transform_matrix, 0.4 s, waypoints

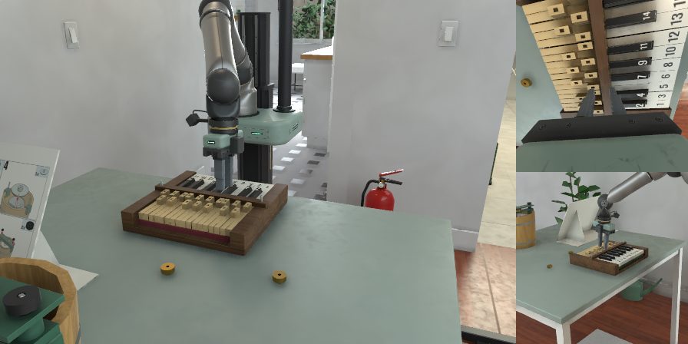R 667 240 99, 10 3 -99, -99 4 -10, 26. Base. Camera 1495 648 464, -87 -34 -34, -36 93 0
matrix: -0.040 -0.994 0.101 0.667 -0.999 0.043 0.028 0.240 -0.032 -0.100 -0.994 0.099; gripper: 0.026
base: 0.000 0.000 0.000

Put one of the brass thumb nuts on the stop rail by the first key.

matrix: -0.478 -0.854 0.203 0.729 -0.862 0.501 0.079 0.179 -0.170 -0.137 -0.976 0.110; gripper: 0.041
